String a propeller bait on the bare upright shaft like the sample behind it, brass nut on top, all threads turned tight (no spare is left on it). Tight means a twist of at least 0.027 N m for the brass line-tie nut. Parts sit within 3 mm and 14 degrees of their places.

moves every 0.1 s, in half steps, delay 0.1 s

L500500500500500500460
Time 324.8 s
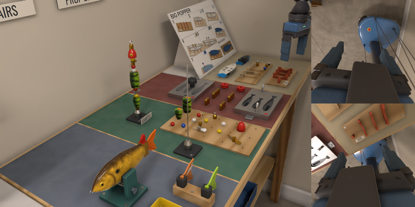C526 R623592520500600500580500560094e695552491 L624592431500600500580500560094e683551379

L480506513502500501460
L446518534503498503460
L420524550507500505500
L408522554509502506460
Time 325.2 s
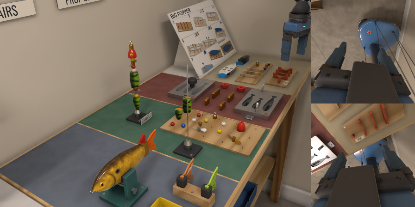C526 R623592520500600500580500560094e695552490 L614595437498600503580500560067e676556388

L406508549508506507460
L407492539510512508464
L417478519512516509500
L431470494510520508500
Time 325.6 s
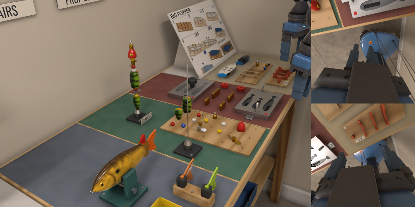C526 R622592520500600500580500560094e695552491 L596596445494599509583499555017e666561398

L436482477510516506500
L430508470510508506500
L418528474512502509500
L407534480515496510500
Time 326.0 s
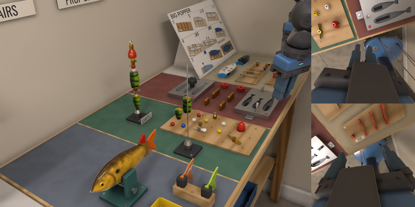C526 R623592520500600500580500560094e695552491 L578595440490598519588500547017e657562407

L398528486521494513500
L392516490524494516500
L390502491528494517500
L391490493531494519500
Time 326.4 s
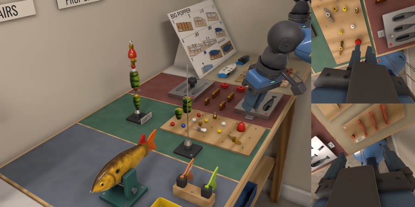C526 R623592520500600500580500560094e695552491 L558599438481592533587500550017e648563409

L398482496529496518500
L413480498527496519500
L441484498518498514500
L476492501
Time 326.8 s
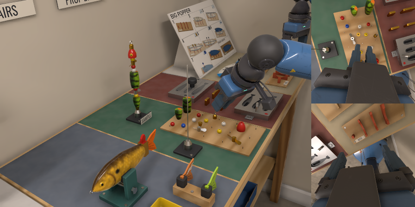C526 R622592520500600500580500560094e695552491 L536596437468579552585500552017e634562409

L497496503
hold
hold
hold
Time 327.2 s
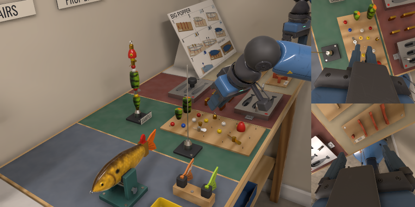C526 R623592520500600500580500560094e695552491 L536595437468579552585500552017e634562409

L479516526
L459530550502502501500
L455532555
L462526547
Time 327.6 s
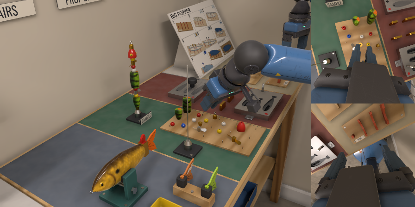C526 R623592520500600500580500560094e695552491 L529601445468579553586500551017e628560410

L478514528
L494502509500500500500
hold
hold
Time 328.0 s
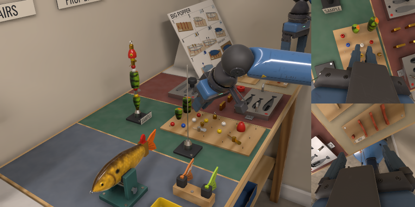C526 R623592520500600500580500560094e694552491 L526602449468579553586500551017e625560411

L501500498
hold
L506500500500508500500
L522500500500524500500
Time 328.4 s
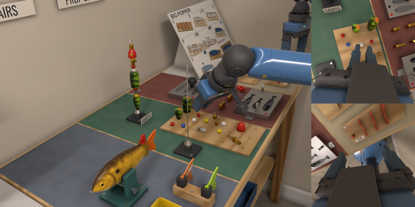C526 R623592520500600500580500560094e695552491 L527603449470579554587500549017e625560411

L531500497500536500500
L533500498500538500500
L533498498500538500500
L534500496500538500500
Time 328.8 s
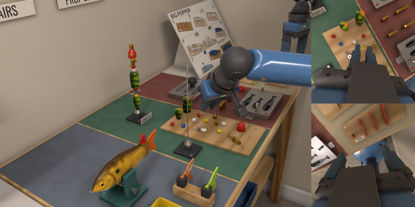C526 R623592520500600500580500560094e695552491 L534603448485579560597500524017e622559410

L527500498500530500500
hold
L502498501500504500500
hold
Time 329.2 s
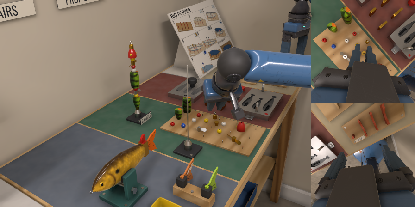C526 R623592520500600500580500560094e695552491 L537603448494579561600500510017e621559410

hold
L500500500500484500505
L500500500500470500500
L502500501500466500500
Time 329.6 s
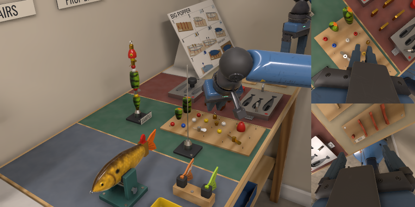C526 R622592520500600500580500560094e695552491 L537603448487579560598500521019e625560410

L499500502500464500500
L499500502500464500500
L500502500500466500500
L500502500500466500500
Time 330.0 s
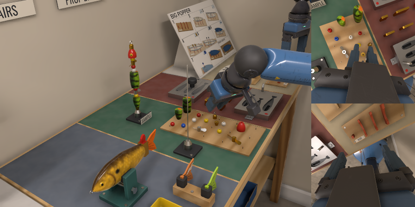C526 R623592520500600500580500560094e695552491 L537603448472579555589500546022e633562410

L498502499500466500500
L498504499500466500500
L500504500500466500500
L501504498502464501500
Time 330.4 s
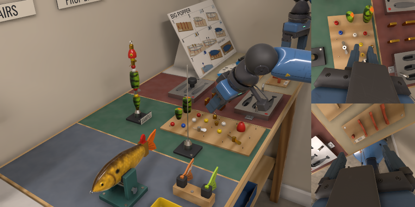C526 R623592520500600500580500560094e695552491 L537604448459579545574500567022e640562410

L503506499502464501500
L501508498500466500500
L501510498500466500500
L501510498500466500500
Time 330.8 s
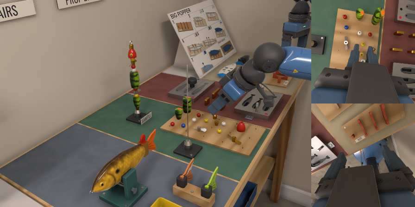C526 R623592520500600500580500560094e695552491 L537606448448579533553500585022e645563410

L501514496500466500500
L501520496500466500500
L503528499500466500500
L503534499500474500500
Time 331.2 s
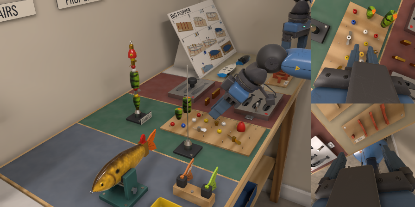C526 R623592520500600500580500560094e695552491 L537610447441579519530500595022e647563410

L503536499500484500500
L501522498500492500500
L501506498
hold
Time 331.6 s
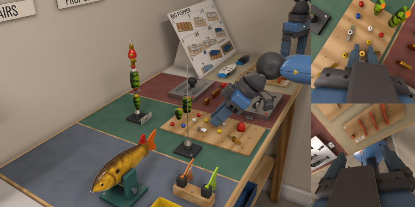C526 R623592520500600500580500560094e695552491 L537615447440579514523500597022e647563410

hold
L500502500500500500487
L500504500
L500504500
hold
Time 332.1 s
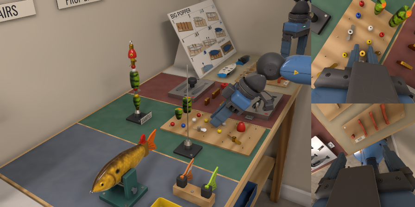C526 R623592520500600500580500560094e695552491 L538616447440579514523500597022e647563410

hold
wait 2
L500498500500500500497
L500498500500500500497
L500500500500500500497
